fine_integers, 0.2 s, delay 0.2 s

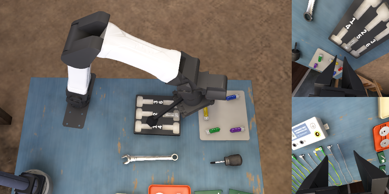R 397 -296 115, -2 0 -100, 1 100 0, 75. L 398 282 61, 21 8 -97, -54 84 -5, 21. Camera 346 -56 989, -7 37 -93, 99 16 -1
39720,-29602,11483,-197,-31204,-26,7500,39764,28189,6091,-8320,27901,238,2081

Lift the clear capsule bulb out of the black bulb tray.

39719,-29598,11482,-195,-31204,-26,7500,37791,28984,5010,-2211,28344,162,2081
